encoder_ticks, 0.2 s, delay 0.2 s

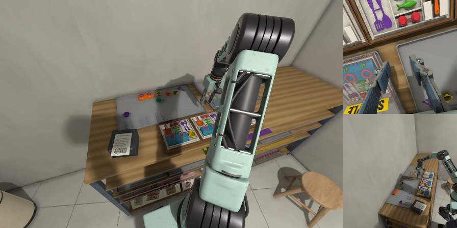R joints 39 35 8 88 1 48 -32, 536 -306 75, 18 -1 -98, 2 100 -1, 45. Torso joints 263. Base. Camera -3 108 602, 67 -23 -70, -33 -94 0
2491,2450,2135,3047,2057,2596,1681,45,263,0,0,2048

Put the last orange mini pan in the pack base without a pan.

2356,2521,2122,2924,2039,2616,1817,45,263,0,0,2048
